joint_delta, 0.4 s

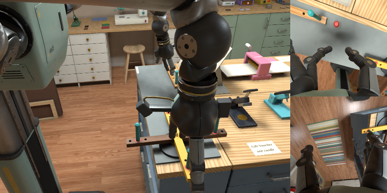R joints 145 53 -143 109 -76 26 44, 483 -381 1204, 0 -1 -100, 0 100 -1, 126, tips 0 -75 145, 23 74 147, 0 74 147, -23 74 147. L joints 109 56 -125 111 -65 -11 -108, 529 348 1032, 22 10 -97, 33 -94 -2, 31, tips 0 25 145, 23 -102 129, 0 -23 147, -23 -103 129. Torso joints 870. Base. Camera 401 -687 1544, 0 84 -54, 100 -1 -2

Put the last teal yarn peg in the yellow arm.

R501499500499499501499500i500500500 L461533531352495523457501t500500500i500500501m500500500r500501500 T499 B500500500
